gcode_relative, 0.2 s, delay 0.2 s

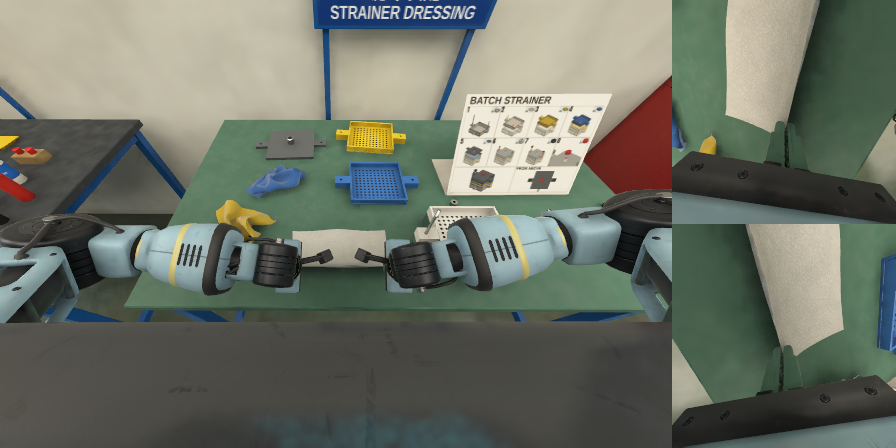R 402 -137 26, 41 0 -91, 91 -2 41, 2. L 402 103 26, 41 0 -91, -91 1 -41, 2. Base. Head 0 54. Camera 149 0 572, 58 0 -81, 0 -100 0

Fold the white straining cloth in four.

T1 G91 G1 X-0.1 Y-0.8 Z-0.1 A0.0 B-0.5 C0.0 S16.1
T2 G91 G1 X0.0 Y0.0 Z0.0 A0.0 B0.0 C0.0 S16.1
